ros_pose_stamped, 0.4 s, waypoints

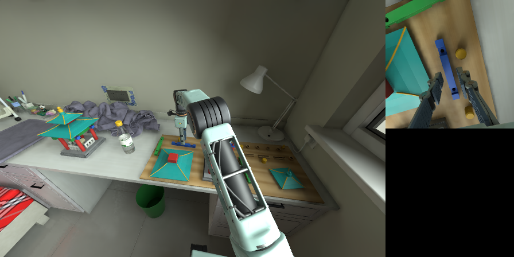R 594 297 58, 0 0 -100, 100 -5 0, 33. Base. Camera 6 148 589, 79 12 -59, 15 -99 0
pose: {position: {x: 0.5940, y: 0.2967, z: 0.0584}, orientation: {x: 0.723, y: 0.691, z: -0.002, w: 0.000}}
gripper: {position: 0.0333}
base: {forward: 0.0000, left: 0.0000, turn_left: 0.000}

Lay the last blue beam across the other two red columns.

pose: {position: {x: 0.5913, y: 0.2969, z: 0.0320}, orientation: {x: 0.723, y: 0.691, z: -0.003, w: 0.000}}
gripper: {position: 0.0338}
base: {forward: -0.0001, left: 0.0002, turn_left: 0.000}
